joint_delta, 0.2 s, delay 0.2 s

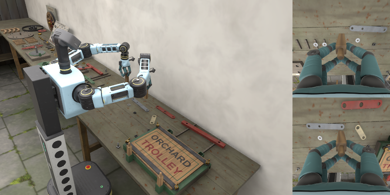R joints 98 28 -85 78 -85 100 -39, 540 -129 1032, 0 -1 -100, -1 -100 1, 16, tips 18 -16 131, 19 16 131, -19 5 127, -19 -6 127. L joints 100 26 -88 76 -83 98 -40, 542 119 1033, 0 0 -100, -1 -100 0, 16, tips 19 16 130, 19 -16 131, -19 -5 127, -19 5 127. Torso joints 675. Base. Camera -319 -1182 1797, 54 65 -53, 78 -63 3

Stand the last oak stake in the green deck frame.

R500505501503500499499485t500515494i500476489m500490495r500510495 L501497500499500501502485t500482492i500530485m500515491r500484491 B495474500
